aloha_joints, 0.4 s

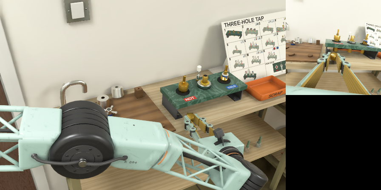R joints 13 96 29 79 88 55, 1105 89 26, 15 97 -18, 99 -15 0, 26. Torso joints 212. Camera 588 -576 720, 35 74 -57, 91 -42 1
[0.230, 1.677, 0.506, 1.382, 1.530, 0.955, 0.15, 0.212]

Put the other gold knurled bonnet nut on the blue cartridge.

[0.232, 1.581, 0.719, 1.401, 1.471, 0.857, 0.06, 0.212]
